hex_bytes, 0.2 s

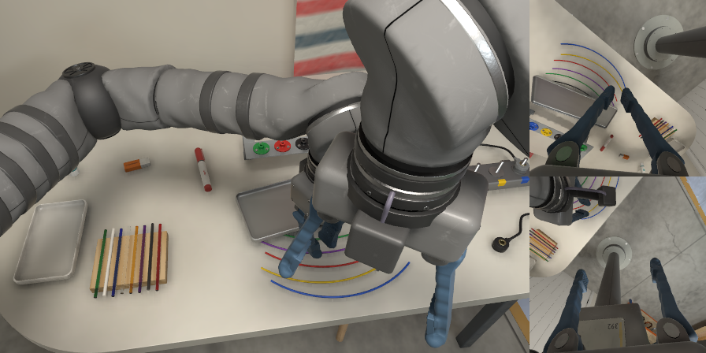R 82 345 168, 0 100 0, 88 0 -47, 124. L 77 531 339, -1 100 -1, -81 -1 -59, 14. Camera 1510, -1 74 67, 100 2 0

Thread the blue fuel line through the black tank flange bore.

8008008008008008000008A47588DE8027F261CE38
